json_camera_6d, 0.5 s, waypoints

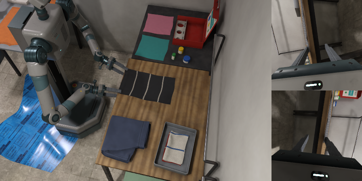R -135 25 1972, 96 15 23, 28 -46 -84, 74. L -86 -156 2088, 87 50 1, -27 47 84, 75. Base. Camera 2436, -2 -54 -84
{"right": {"position": [-0.135, 0.025, 1.972], "rotation": [0.023, -0.874, 0.486, 0.276, -0.461, -0.843], "gripper": 0.074}, "left": {"position": [-0.086, -0.156, 2.088], "rotation": [-0.415, 0.732, -0.541, -0.274, 0.466, 0.841], "gripper": 0.075}, "base": [0.000, 0.000, 0.000]}

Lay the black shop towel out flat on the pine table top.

{"right": {"position": [-0.155, 0.022, 1.975], "rotation": [0.024, -0.875, 0.484, 0.291, -0.457, -0.840], "gripper": 0.074}, "left": {"position": [-0.106, -0.160, 2.094], "rotation": [-0.418, 0.733, -0.537, -0.283, 0.457, 0.844], "gripper": 0.074}, "base": [0.000, 0.000, 0.000]}
